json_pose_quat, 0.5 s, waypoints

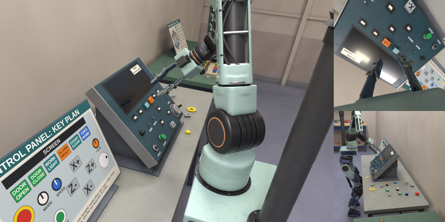R 334 -376 1074, 68 10 -73, -64 56 -52, 50. Base. Camera 68 563 1480, 20 -86 -47, -96 -28 9
{"arm": {"position": [0.334, -0.376, 1.074], "rotation": [0.346, -0.453, 0.811, -0.130], "gripper": 0.050}, "base": [0.000, 0.000, 0.000]}

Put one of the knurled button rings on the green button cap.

{"arm": {"position": [0.447, -0.383, 1.196], "rotation": [0.201, -0.671, 0.700, -0.139]}}
